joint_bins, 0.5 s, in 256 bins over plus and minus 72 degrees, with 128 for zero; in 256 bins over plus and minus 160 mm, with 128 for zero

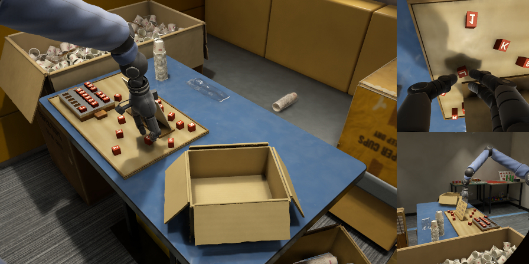R joints 21 125 -50 114 -46 16 60, 400 -820 805, 14 -4 -99, 75 66 8, 23, tips 0 -23 177, 15 22 178, -15 23 178. Torso joints 485. Base. Camera -432 -1117 1492, 77 13 -62, 16 -99 0

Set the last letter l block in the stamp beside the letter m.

128 127 127 128 129 126 127 25 128 130 128 128 127 128 128 121 128 128 128 128 128
